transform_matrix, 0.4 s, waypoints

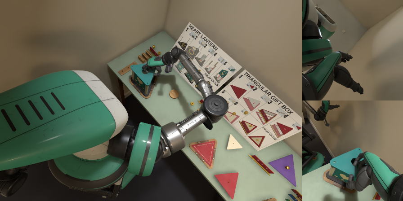R 487 -142 150, -18 5 -98, 10 99 3, 18, tips 17 24 107, 17 69 108, 7 45 65, -10 41 58, -22 42 52. L 223 305 240, 53 65 54, 3 62 -78, 96, tips 15 12 123, 21 -106 124, 4 -106 125, -13 -107 122, -28 -104 102. Base. Camera -22 -181 945, 40 0 -92, 23 -97 10
right matrix: -0.978 0.104 -0.181 0.487 0.096 0.994 0.049 -0.142 0.185 0.031 -0.982 0.150; gripper: 0.018; thumb: 0.017 0.024 0.107; index: 0.017 0.069 0.108; middle: 0.007 0.045 0.065; ring: -0.010 0.041 0.058; little: -0.022 0.042 0.052
left matrix: 0.847 0.029 0.531 0.223 -0.431 0.623 0.653 0.305 -0.311 -0.782 0.540 0.240; gripper: 0.096; thumb: 0.015 0.012 0.123; index: 0.021 -0.106 0.124; middle: 0.004 -0.106 0.125; ring: -0.013 -0.107 0.122; little: -0.028 -0.104 0.102
base: 0.000 0.000 0.000

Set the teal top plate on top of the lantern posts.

right matrix: -0.978 0.109 -0.177 0.487 0.101 0.994 0.051 -0.144 0.182 0.032 -0.983 0.145; gripper: 0.003; thumb: 0.017 0.026 0.106; index: 0.018 0.065 0.106; ring: -0.010 0.041 0.059; little: -0.021 0.041 0.053
left matrix: 0.844 0.032 0.535 0.223 -0.437 0.618 0.653 0.304 -0.310 -0.786 0.535 0.240
